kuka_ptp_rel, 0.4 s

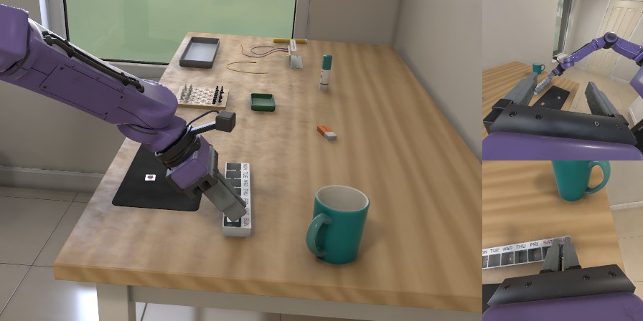R joints 108 12 42 73 63 43 72, 714 -118 43, 65 -4 -76, -7 -100 0, 10. L joints 156 75 15 91 36 -82 103, 516 325 301, 27 -96 -7, -96 -26 -2, 94. Torso joints 671. Camera 641 -847 499, 9 89 -45, 100 -8 6

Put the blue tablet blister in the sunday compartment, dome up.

R: PTP_REL {A1 0.01, A2 -0.79, A3 -1.23, A4 -0.34, A5 0.64, A6 -1.09, A7 1.06}
R: GRIP(8.6)
L: PTP_REL {A1 0.17, A2 0.03, A3 -0.05, A4 0.08, A5 -0.10, A6 0.07, A7 0.08}
